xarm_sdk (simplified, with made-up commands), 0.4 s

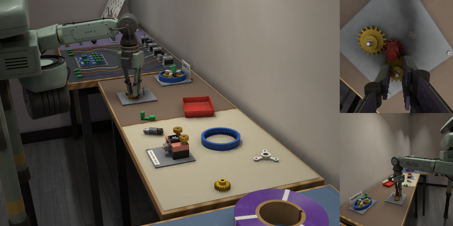R 531 291 42, 0 0 -100, 78 -63 0, 16. Base. Camera 248 -1211 592, 25 89 -39, 96 -29 -4
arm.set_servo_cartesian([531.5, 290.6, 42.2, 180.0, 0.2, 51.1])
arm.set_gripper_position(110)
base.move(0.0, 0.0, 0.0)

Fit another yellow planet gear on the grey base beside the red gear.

arm.set_servo_cartesian([531.8, 291.2, 38.7, 179.9, 0.2, 51.1])
arm.set_gripper_position(65)
base.move(-0.2, -0.1, 0.0)
